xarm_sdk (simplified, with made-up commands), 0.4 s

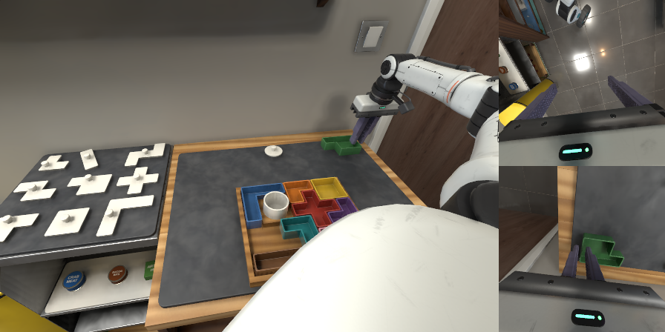R 297 -798 47, 16 -13 -98, 63 78 0, 17. L 322 416 127, 0 0 -100, -68 73 0, 128. Base. Head -48 40. Camera 127 -63 479, 52 -57 -64, -74 -67 0
right.set_servo_cartesian([297.4, -798.5, 46.8, -179.8, 11.9, 141.0])
right.set_gripper_position(114)
left.set_servo_cartesian([322.5, 416.4, 126.6, 179.9, 0.3, -136.8])
left.set_gripper_position(850)
base.move(0.0, 0.0, 0.0)
head.move(-47.7, 39.9)

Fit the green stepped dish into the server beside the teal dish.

right.set_servo_cartesian([297.3, -799.1, 42.4, -179.9, 12.0, 141.0])
right.set_gripper_position(1)
head.move(-47.5, 39.9)
